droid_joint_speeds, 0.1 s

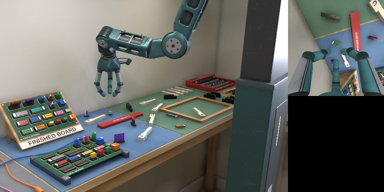R joints -18 13 86 -38 -85 -111, 481 58 98, 0 0 -100, -61 79 0, 31, tips 0 -24 153, 20 12 152, -21 12 153. Torso joints 811. Base. Camera -404 1022 469, 57 -77 -28, -80 -60 2

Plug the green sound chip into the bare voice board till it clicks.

[0.00, 0.00, 0.00, 0.00, 0.00, 0.00, 0.62, 0.000, -0.140, 0.030, 0.128, 0.079, 0.030, -0.130, 0.080, 0.030, 0.000, 0.000, 0.000, 0.00]
